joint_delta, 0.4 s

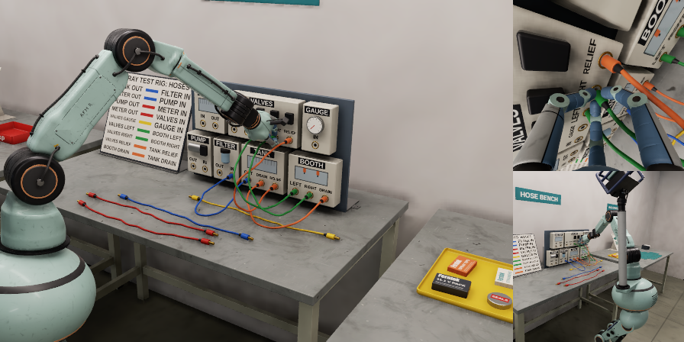R joints 26 30 90 95 25 87, 685 -224 234, 84 4 -55, -54 24 -81, 11, tips 0 -12 147, 13 6 146, -14 2 146. Torso joints 256. Base. Camera -787 -1092 748, 79 50 -35, 53 -85 1

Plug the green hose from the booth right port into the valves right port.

R499501498502499499506t500496501i503502500m498502500 B500500500
